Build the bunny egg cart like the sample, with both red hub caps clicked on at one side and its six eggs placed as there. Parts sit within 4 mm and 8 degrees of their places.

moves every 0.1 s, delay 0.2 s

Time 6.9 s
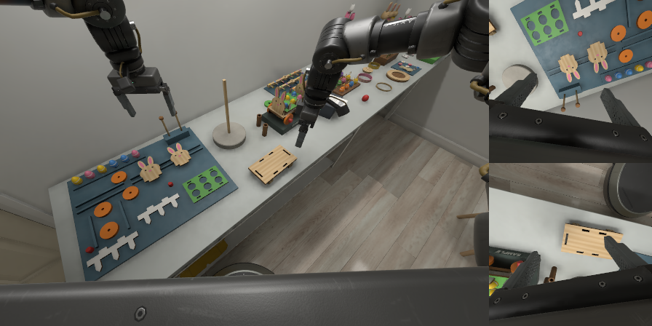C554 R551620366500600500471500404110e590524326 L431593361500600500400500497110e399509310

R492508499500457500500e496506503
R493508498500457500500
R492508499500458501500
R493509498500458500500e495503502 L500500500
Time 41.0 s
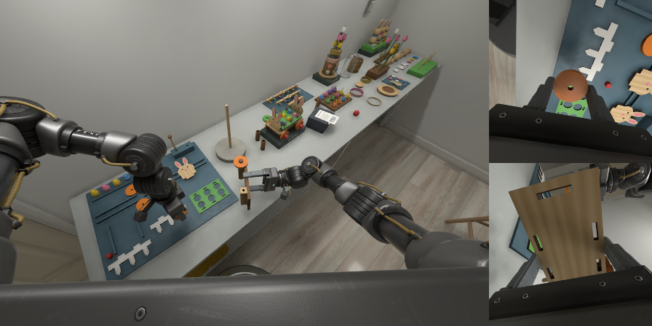C554 R499661341401500488500400499100e587624299 L449656312500600500439500579055e395562320

L562476517500520499500e558480518
L561476517500520499500e557480513
L561477517500519499500e557478509
L562477517500519500500e562471505
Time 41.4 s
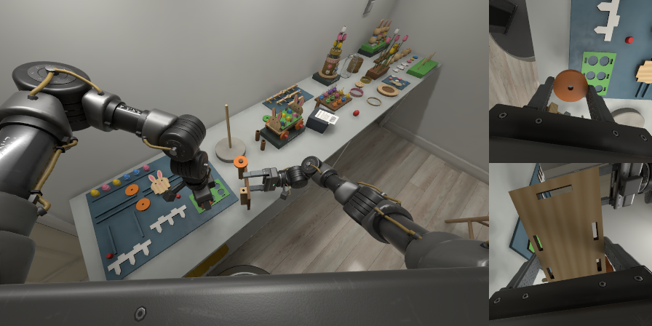C554 R499661341401500488500400499100e587624299 L472647318500600500462500592055e418553328

L562480516500519500500e563471500
L552490514500517500500e552485498
L535507509500511499500e534504498
L516516505500505499500
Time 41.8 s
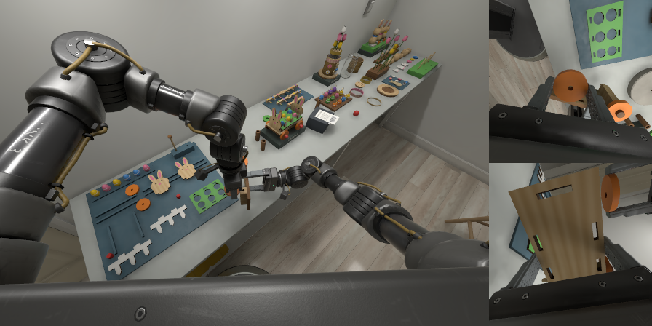C554 R499660341401500488500400499100e586624299 L495640325500600499486501599055e441543329

hold
hold
L500500499501500500500
hold
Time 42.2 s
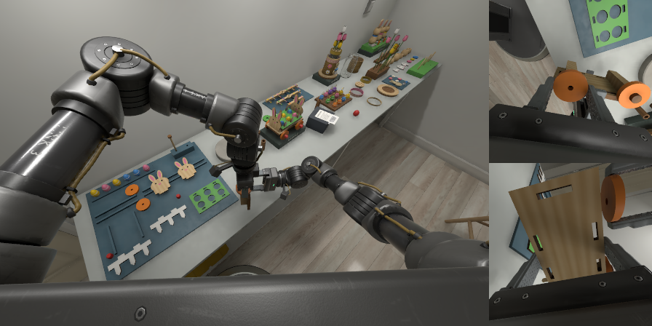C554 R499661341401500488500400499100e587624298 L500644326500600499491501600055e446547328

hold
hold
hold
hold
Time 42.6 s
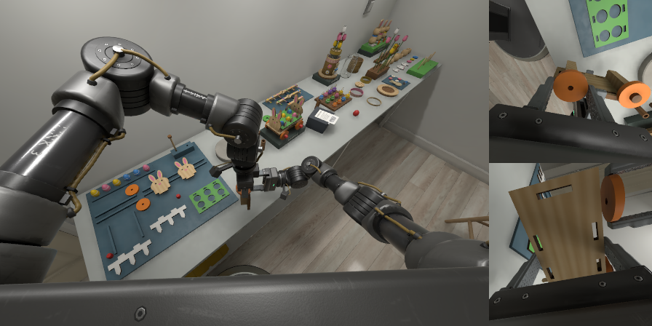C554 R499661341401500488500400499100e587624299 L500644326500600500491500600055e446547329

hold
L499503500
L498506500
L498508500
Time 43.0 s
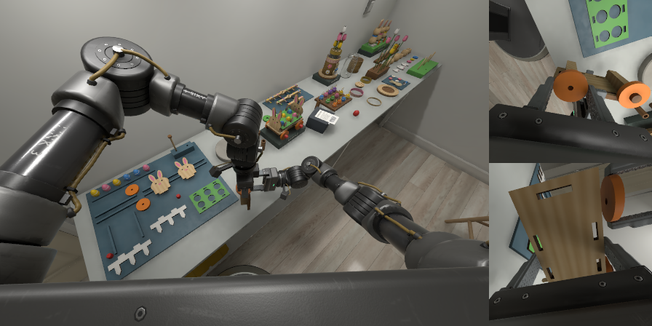C554 R499661341401500488500400499100e587624299 L500645326500600500491500600055e446547329

L499507500
hold
hold
hold
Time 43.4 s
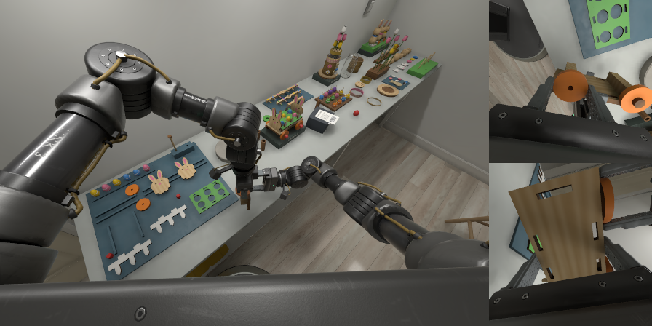C554 R499661341401500488500400499100e587624299 L499647326500600500491500600055e446549329

L500500500500500500510
L500500500500500500508
hold
L500500499
L499497499
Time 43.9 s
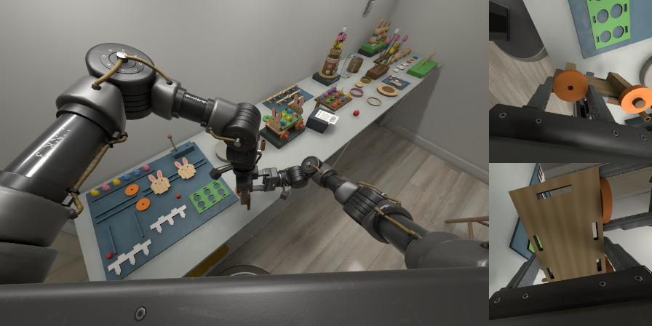C554 R499661341401500488500400499100e587624299 L499647326500600500491500600063e446549329

L498484501
L494470505500497500500
L479472518501490499500
L462485531502482497500
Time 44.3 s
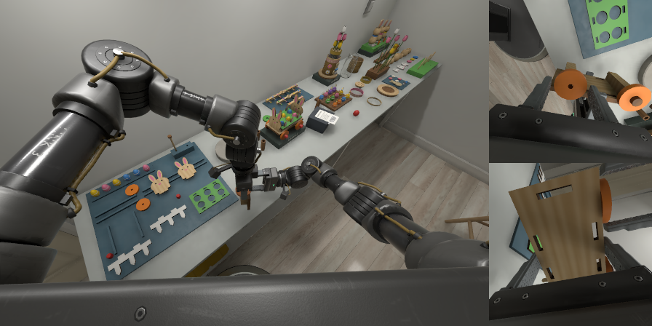C554 R499661341401500488500400499100e587624299 L499642327500600500490500599063e444545328

L450498542503477496500
L447502545504475496500e447502497
L447504544504475497500e453503495
Re500500501 L449503544504474497500e455503493
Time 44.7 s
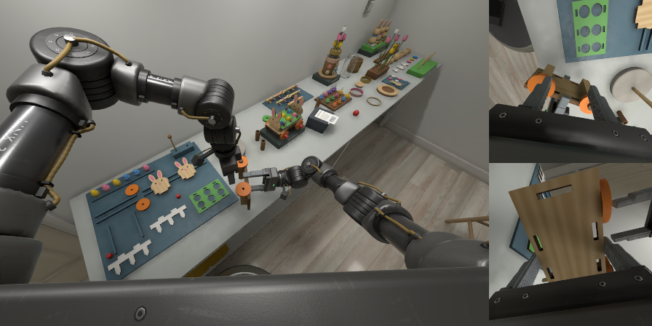C554 R499661341401500488500400499100e587624299 L482639341504600504463498593063e426544328

L448503544504474497500e457505491
Re502503499 L448503544504475497500
L447503545504475497500
R500499500500500501500 L447503545504475496500
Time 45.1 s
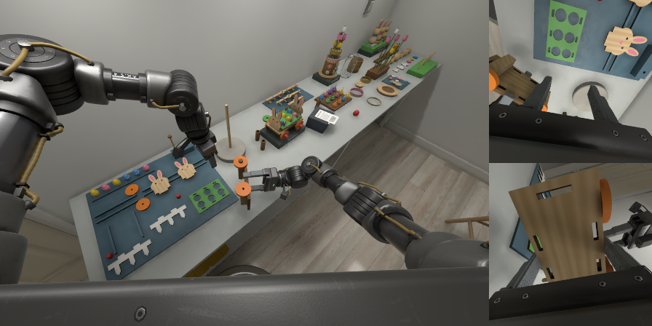C554 R499660341401500488500400499100e587624298 L462639358505599511434496575063e409544325

L447504544504475496500
L448503544504475497500
L448503544504475497500
L448503545504475497500
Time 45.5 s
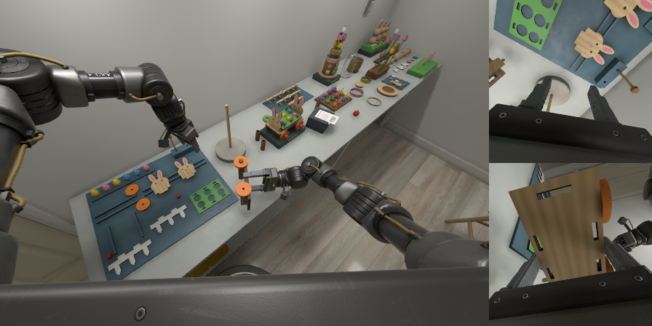C554 R499661341401500488500400499100e587623299 L442641375506598517413497549063e399549322

L448503544504475497500
L451504542504477497500
L461508533504481498500
L474512523503487499500
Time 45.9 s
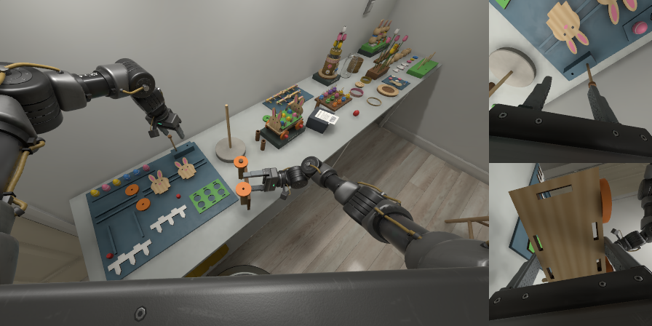C554 R499661341401500488500400499100e587623299 L421643392503597523402499518063e399554322

L488509511
L497503504501498500500
L501500500
hold
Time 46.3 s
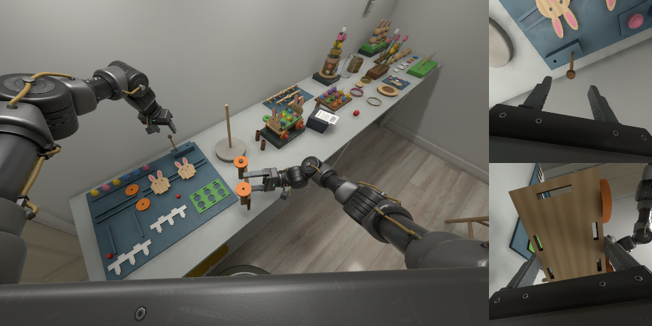C554 R499661341401500488500400499100e587623299 L414646398502597525400500506063e402558323

hold
hold
L501510500500500500469e504502502
L501519500e507509503
L501524500
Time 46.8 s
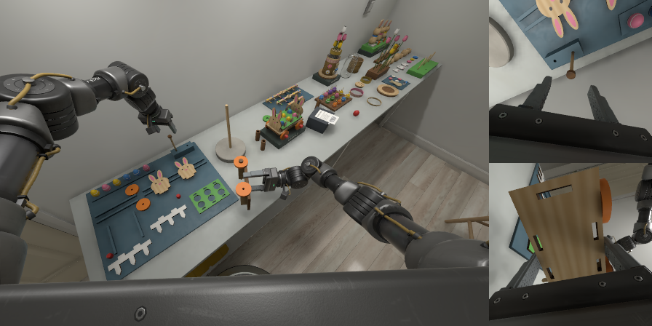C554 R499661341401500488500400499100e587623299 L414646398502597526400500506063e402558323

L500520500
L500512500
hold
hold
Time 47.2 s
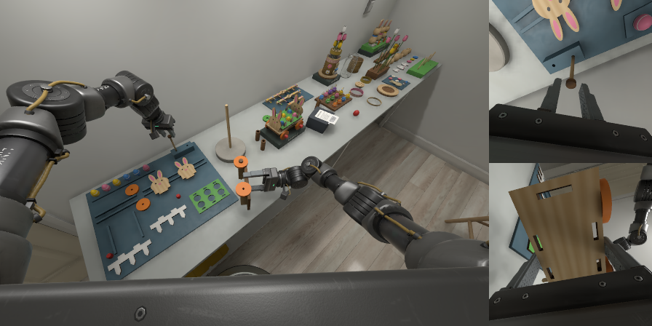C554 R499661341401500488500400499100e587623299 L414655398502597525400500506032e405563323

hold
hold
L500499500500500500477
hold
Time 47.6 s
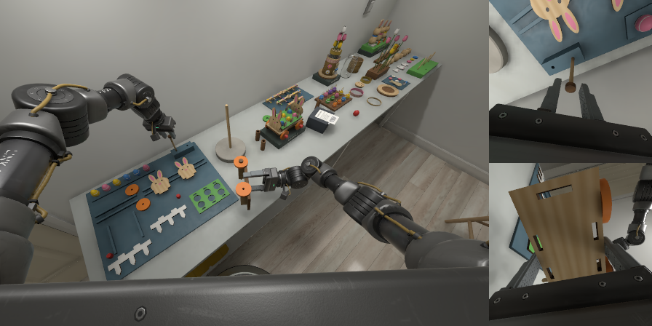C554 R499661341401500488500400499100e587623299 L414655398501597526400500506032e404563324

hold
hold
L500500500
hold
L500498500
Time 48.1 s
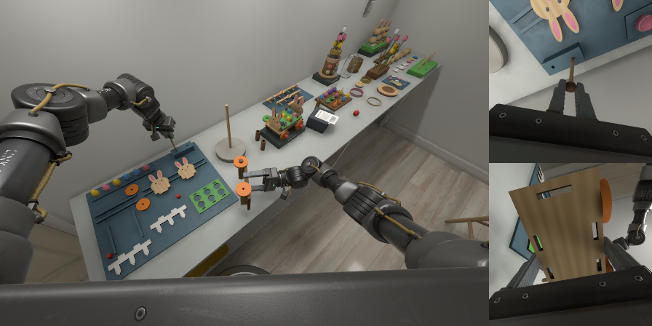C554 R499661341401500488500400499100e587623299 L414655398501597526400500506016e405563324

L500484499
L502468498500501500500
L513459490500505500500
L526463479500510500500
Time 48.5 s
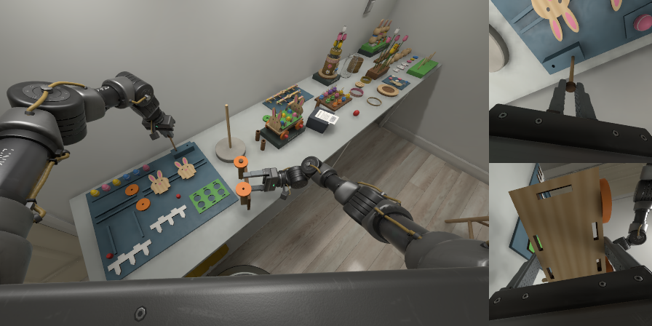C554 R499661341401500488500400499100e587623299 L415649398502597526400500506016e402560323

L539469468500515500500
L545474462499517500500e484474492
L550476458499519500500
L552476458499520500500
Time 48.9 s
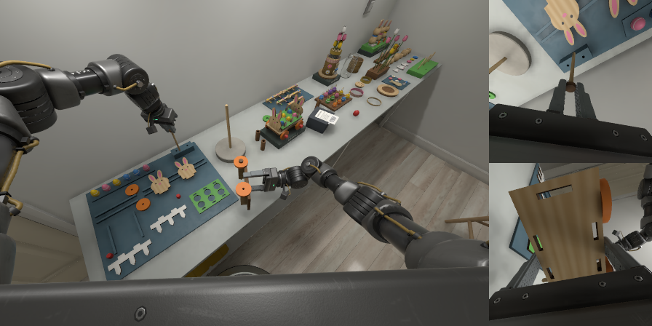C554 R499661341401500488500400499100e587623299 L427637388505596526403499523017e395549320

L552477458499520500500
L551477458499520499500
L552477457499520499500
L552476457499520500500e515481504
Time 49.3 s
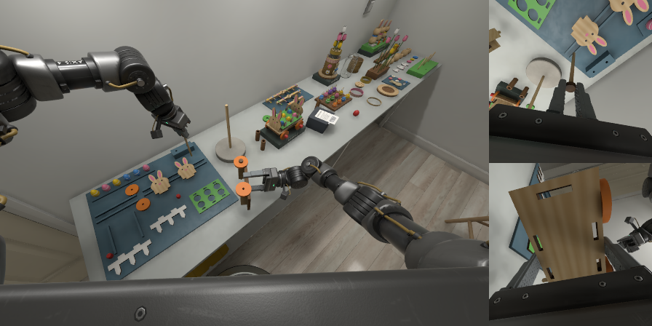C554 R499661341401500488500400499100e587623299 L447628372512597523412499547017e394542319

L551477457499519500500e520478505
L552476458499519500500e524479506
L552476458499520500500e526481506
L552476457499520500500e531483507
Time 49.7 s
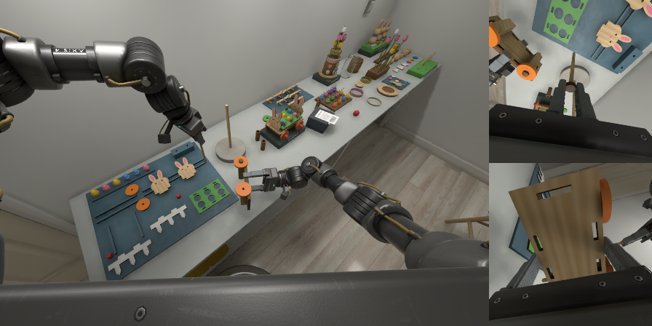C554 R499661341401500488500400499100e587623299 L466618356517597519426499568017e400534321

L550477458499519500500e533482506
L551477457499519500500e536481505
L550480458500520500500e539482504
L548486460500519500500e539488504
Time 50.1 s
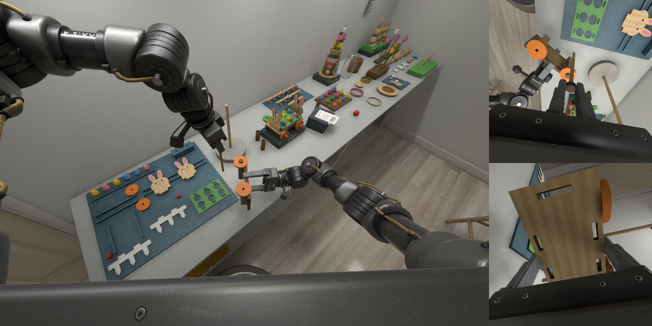C554 R499661341401500488500400499100e587623299 L486609340521597514447500585017e413527323

L536500470500514500500e530498505
L522512480499509500500e521507505
L509513492e509508504
hold
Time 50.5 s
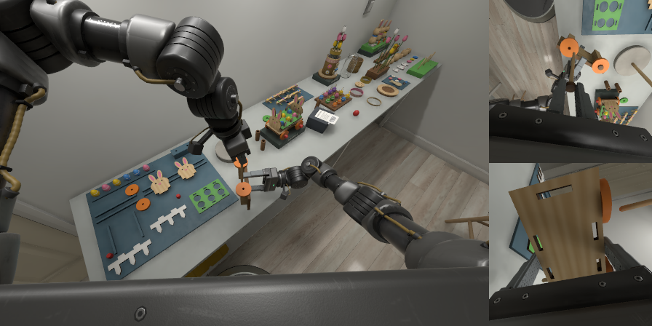C554 R499660341401500488501400499100e586623299 L500608328523597509464499593017e425525325

hold
hold
L500500499
hold
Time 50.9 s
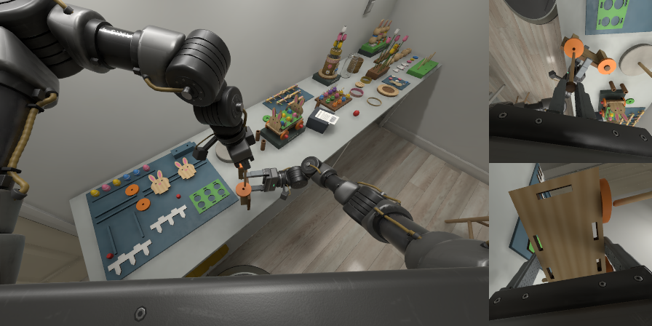C554 R499661341401500488500400499100e587623299 L501610327523597509465500594017e426526325

hold
hold
L498501499
L497503498499500499500
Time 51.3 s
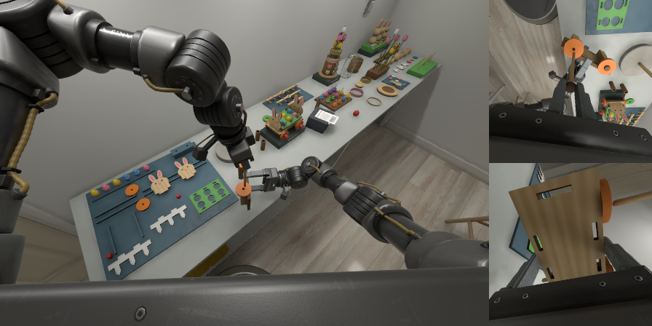C554 R499661341401500488500400499100e587623299 L501610327523597509465500594017e426526325

L496504498498500499500
L496505499
L498506499
L500507499
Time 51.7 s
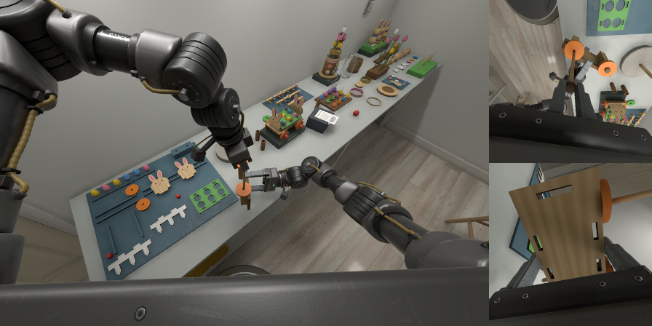C554 R499661341401500488500400499100e587623299 L500611326524597507465502594017e424528325

L501506499
L500506500
L500506500
L500506500
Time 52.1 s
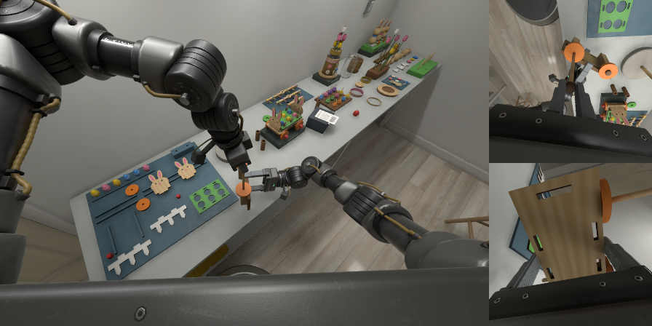C554 R499661341401500488500400499100e586623299 L500614326524597507465502594017e424530326

L500506499
hold
hold
L500500500
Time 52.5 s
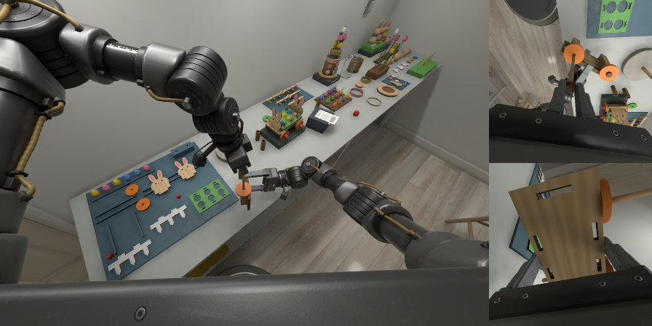C554 R499661341401500488500400499100e587623299 L500616326524597507465502594017e425532326

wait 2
L500512500
L500525500
L499534499
L499535500
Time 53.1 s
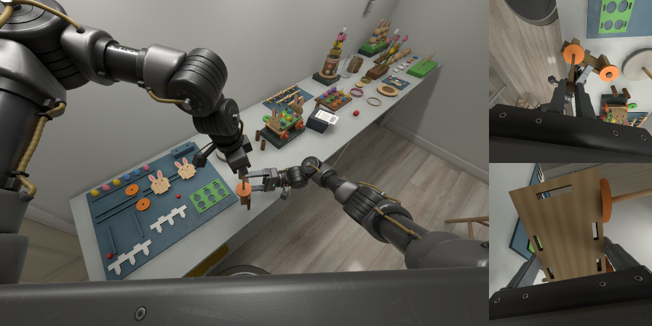C554 R499661341401500488500400499100e587623299 L500619326524597507465502594017e425535327

L499535500e505523503
L500535499e504523503
Re501500500 L500531499e504523502
L500528499
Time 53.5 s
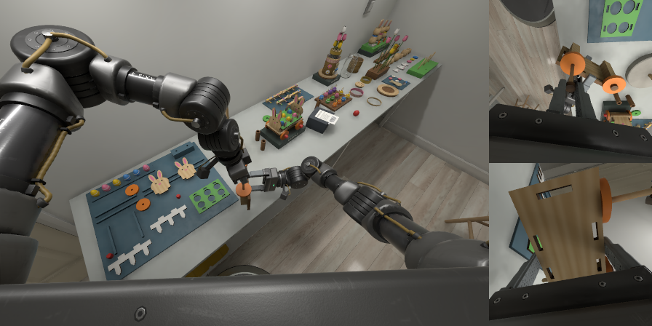C554 R499661341401500488500400499100e587623299 L500632326524597507465502594017e427545328

L499523500
L499517500
L499509500
L500504499
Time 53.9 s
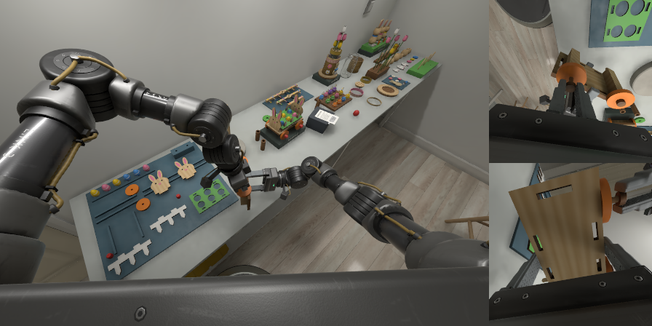C554 R499661341401500489500400499100e587623299 L500643326524597507465502594017e427553329

hold
hold
hold
L500499500500500500513
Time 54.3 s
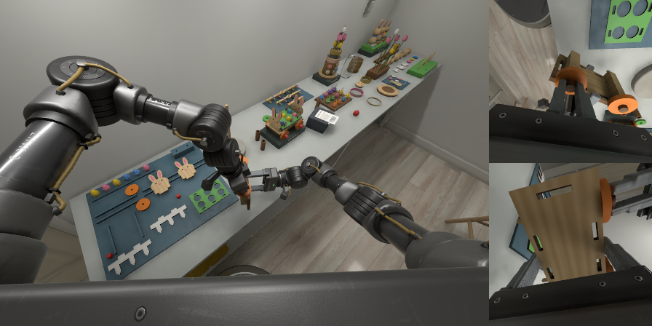C554 R499661341401500489500400499100e587623299 L500644326524597507465502594017e427554329

hold
hold
L500500500
L497492500500501501500
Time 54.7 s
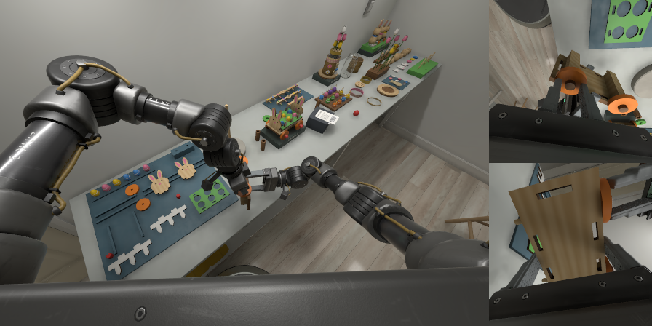C554 R499661341401500488500400499100e587623299 L500644326524597507465502594030e427553329

L492478500
L477477500500504502500
L456494500500508503500
L440513501500511504500e451502491
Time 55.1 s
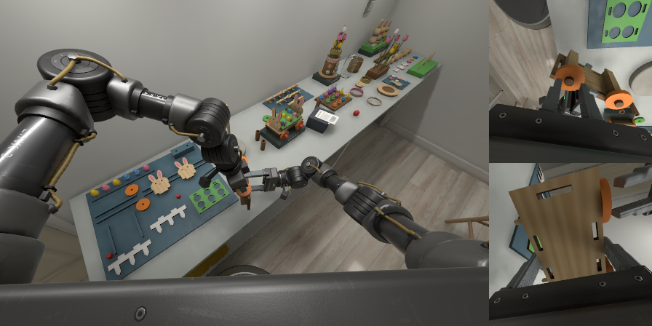C554 R499661341401500488501400499100e587623299 L496638326523597507467501594030e424549328

L435522502500511504500e448508488
R499499501506499497500 L434524501500511504500e450509485
R502498501516496492500 L436524500500511505500e451510483
R504496503527494488500 L436524500500511505500e454510482
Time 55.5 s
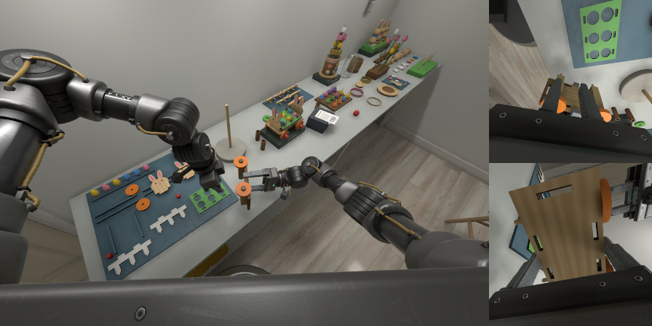C554 R499660341401501488499400497100e588623299 L473645327519598504481500598030e405550324

R505495504534492484500 L436524501500512505500e455510479
R504497505536491483500 L436525502500512504500e458509477
R504498507537489482500 L435524502500511504500e461507476
R504502508536485482500 L435524502501511505500
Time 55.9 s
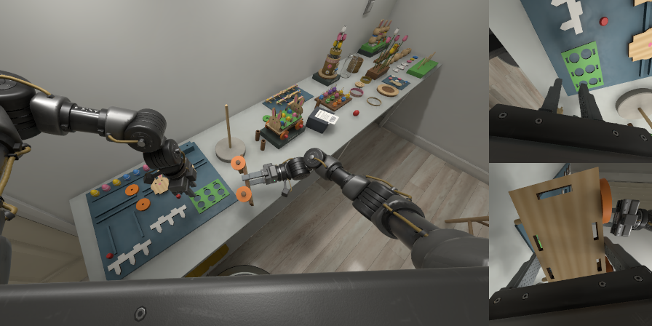C554 R500659342405526484483412457100e595618302 L448654327513599501497499600030e387554316

R504505510535482481500 L436524502501511505500
R504508512533480480500 L436524502501512505500e468515473
R504511513531479480500 L436524502500512505500e470514473
R503511513530478480500 L436523502500511505500
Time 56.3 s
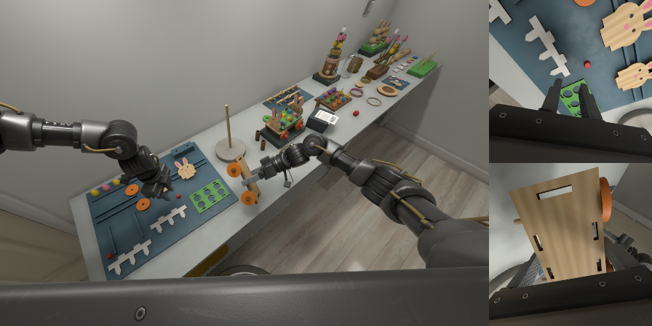C554 R502662346419556484480447418100e595608310 L423664328507600500512499599030e373558306

R501510512530476481500 L437523501500511505500e477515474
R497509510528473482500 L446523501501510504500
R494508508526470484500 L460523500501507503500
R490508505523467485500 L477519501501504502500
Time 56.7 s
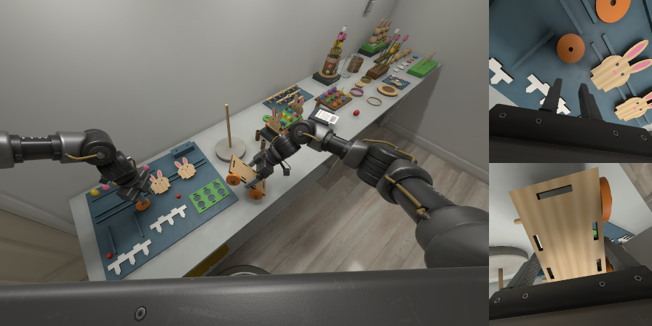C554 R502666351441580489502488401100e588598319 L399673329501600499526500596030e364564296

R487507503521465486500 L491510501
R486507502519464487500
R485506501519464488500 L500499500500500500500
R486506499519463491500 L500499499
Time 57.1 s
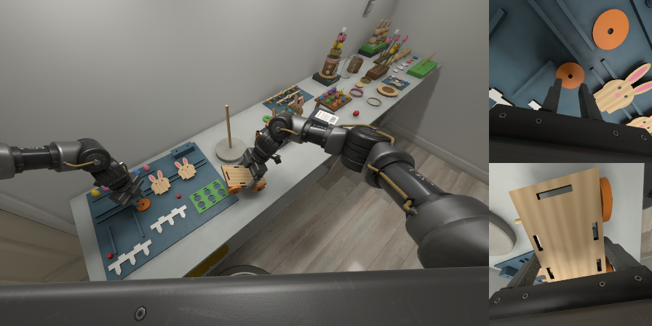C554 R497670352462592492546512412100e573589326 L393678329500600500530500595030e364567295

R487507495518461494500
R489508491517460498500
R491509486515460502500
R492509482513460505500
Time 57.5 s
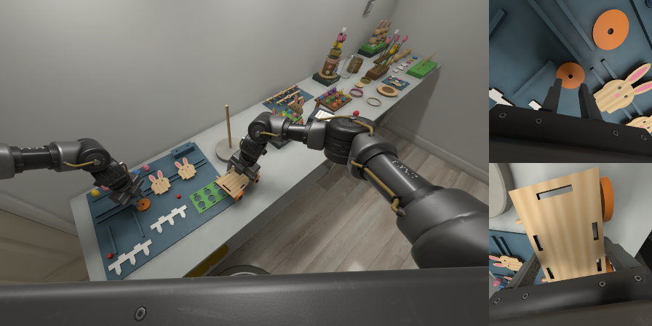C554 R493673351473596499584523451100e564585328 L393678329500600500530500595030e364567295

R493509481512460507500
R496505483510467514500
R502498490505479527500
R510492496499491538500e575527479
